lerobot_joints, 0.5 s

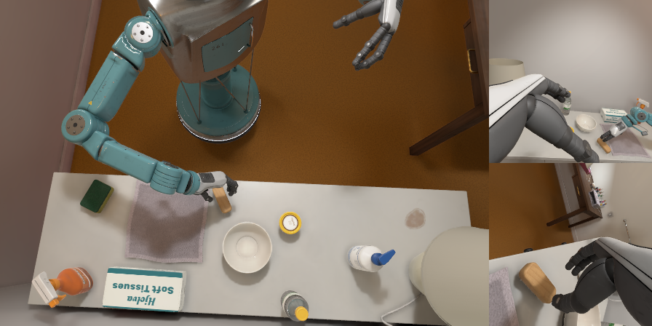R joints 80 68 -61 101 101 -59 -60, 565 -303 895, 37 -6 -93, 18 98 1, 48, tips 15 15 124, 21 79 126, 4 78 125. L joints 101 34 -26 95 95 -83 57, 509 104 1260, -16 -79 -59, -93 32 -18, 96, tips 15 12 123, 21 -106 124, 4 -106 125. Torso joints 187. Camera 741 -331 1893, -21 14 -97, 57 82 0
{"right_j1.pos": 80.1, "right_j2.pos": 68.2, "right_j3.pos": -60.6, "right_j4.pos": 101.4, "right_j5.pos": 100.5, "right_j6.pos": -59.5, "right_j7.pos": -60.2, "right_grip.pos": 50, "right_thumb_x.pos": 15.0, "right_thumb_y.pos": 15.3, "right_thumb_z.pos": 124.1, "right_index_x.pos": 21.4, "right_index_y.pos": 78.7, "right_index_z.pos": 125.7, "right_middle_x.pos": 4.2, "right_middle_y.pos": 78.2, "right_middle_z.pos": 125.3, "left_j1.pos": 101.1, "left_j2.pos": 34.4, "left_j3.pos": -26.5, "left_j4.pos": 95.1, "left_j5.pos": 95.2, "left_j6.pos": -82.8, "left_j7.pos": 57.4, "left_grip.pos": 100, "left_thumb_x.pos": 15.1, "left_thumb_y.pos": 11.9, "left_thumb_z.pos": 123.1, "left_index_x.pos": 21.2, "left_index_y.pos": -105.6, "left_index_z.pos": 124.3, "left_middle_x.pos": 4.1, "left_middle_y.pos": -106.1, "left_middle_z.pos": 125.3, "t1.pos": 187.4}

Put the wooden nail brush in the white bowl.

{"right_j1.pos": 77.9, "right_j2.pos": 67.9, "right_j3.pos": -61.1, "right_j4.pos": 101.2, "right_j5.pos": 99.9, "right_j6.pos": -57.4, "right_j7.pos": -61.1, "right_grip.pos": 50, "right_thumb_x.pos": 15.1, "right_thumb_y.pos": 15.9, "right_thumb_z.pos": 124.5, "right_index_x.pos": 21.4, "right_index_y.pos": 78.7, "right_index_z.pos": 125.7, "right_middle_x.pos": 4.2, "right_middle_y.pos": 77.8, "right_middle_z.pos": 125.2, "left_j1.pos": 101.1, "left_j2.pos": 34.4, "left_j3.pos": -26.5, "left_j4.pos": 95.1, "left_j5.pos": 95.2, "left_j6.pos": -82.8, "left_j7.pos": 57.4, "left_grip.pos": 100, "left_thumb_x.pos": 15.1, "left_thumb_y.pos": 11.9, "left_thumb_z.pos": 123.1, "left_index_x.pos": 21.2, "left_index_y.pos": -105.6, "left_index_z.pos": 124.3, "left_middle_x.pos": 4.1, "left_middle_y.pos": -106.1, "left_middle_z.pos": 125.3, "t1.pos": 187.4}
